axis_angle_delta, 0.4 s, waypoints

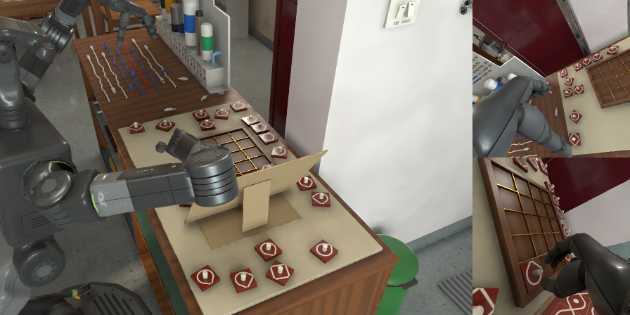R 514 -157 80, 22 -23 -95, 90 42 11, 23, tips 14 28 125, 23 65 126, 7 66 126, -10 41 66, -22 39 60. L 468 187 413, 0 0 -100, -100 0 0, 96, tips 15 12 123, 21 -106 124, 4 -106 125, -13 -107 122, -28 -104 102. Base. Camera -90 -966 926, 51 61 -61, 77 -63 1

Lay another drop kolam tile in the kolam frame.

right position: 2.0 -9.5 10.4; rotation: -0.10 0.25 -0.96 17.8; gripper: 2.2; thumb: 0.0 0.0 0.0; index: 0.0 0.0 0.0; middle: 0.0 0.0 0.0; ring: 0.0 0.0 -0.1; little: 0.0 0.0 0.0
left position: 0.0 0.0 0.0
base: 0.0 0.0 0.0
